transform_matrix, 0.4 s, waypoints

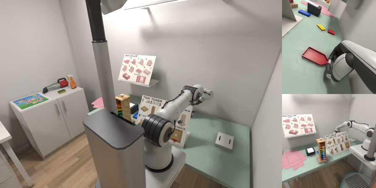R 754 144 798, -17 2 -98, 14 99 -1, 4, tips 25 47 155, 26 84 157, 9 62 105, -14 57 94, -30 56 85. Base. Camera -332 -283 1561, 66 62 -42, 66 -75 -5
matrix: -0.975 0.138 -0.174 0.754 0.137 0.990 0.018 0.144 0.175 -0.006 -0.985 0.798; gripper: 0.004; thumb: 0.025 0.047 0.155; index: 0.026 0.084 0.157; middle: 0.009 0.062 0.105; ring: -0.014 0.057 0.094; little: -0.030 0.056 0.085
base: 0.000 0.000 0.000

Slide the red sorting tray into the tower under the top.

matrix: -0.975 0.142 -0.172 0.753 0.140 0.990 0.022 0.144 0.173 -0.003 -0.985 0.839; gripper: 0.000; thumb: 0.026 0.062 0.148; index: 0.028 0.068 0.149; middle: 0.009 0.062 0.097; ring: -0.015 0.057 0.087; little: -0.029 0.057 0.078
base: 0.000 0.001 0.000
